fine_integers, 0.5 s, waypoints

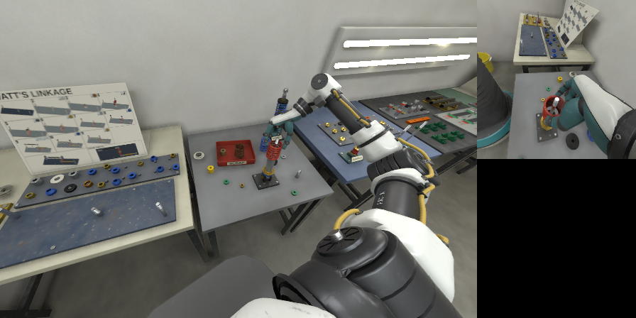R 402 -421 236, -30 30 -91, 71 71 0, 30, tips 15 15 124, 15 76 125, 6 45 63, -10 43 56, -22 42 51. Base. Head -32 43. Camera 105 -50 636, 56 -39 -74, -53 -85 4
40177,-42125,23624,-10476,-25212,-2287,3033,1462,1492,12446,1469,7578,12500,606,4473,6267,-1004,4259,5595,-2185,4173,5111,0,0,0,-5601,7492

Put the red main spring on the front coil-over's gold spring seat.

40034,-42159,19824,-10477,-25210,-2282,1505,1562,3063,12225,1632,6116,12245,606,4426,6291,-1016,4280,5578,-2145,4174,5101,-4,-2,0,-5583,7493
